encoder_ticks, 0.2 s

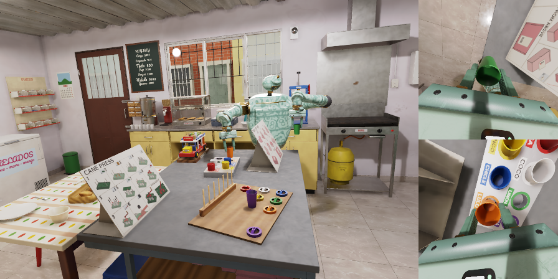R joints 92 41 -73 50 112 -102 22, 657 -397 976, 19 7 -98, 30 -95 -1, 46. L joints 106 26 -82 93 141 -125 99, 497 101 1073, 0 -1 -100, -22 -98 1, 46. Torso joints 302. Base. Camera 2307 -480 1413, -98 -3 -21, -2 100 -7
3090,2510,1214,2619,3321,891,2304,46,3259,2347,1111,3106,3657,631,3176,46,302,0,0,2048

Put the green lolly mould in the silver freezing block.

3087,2513,1214,2624,3319,894,2304,43,3260,2347,1111,3106,3658,631,3176,44,302,0,0,2048
